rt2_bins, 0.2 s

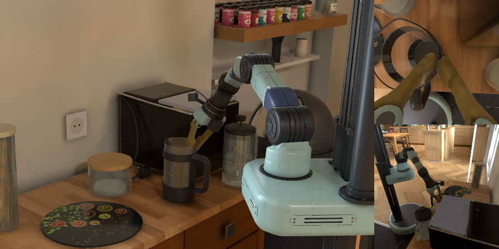R 218 -442 659, 39 -25 -88, -83 -50 -23, 4. Camera 406 1219 1221, -10 -95 -29, -100 9 3

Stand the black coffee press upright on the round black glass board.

0 128 128 133 128 128 128 255
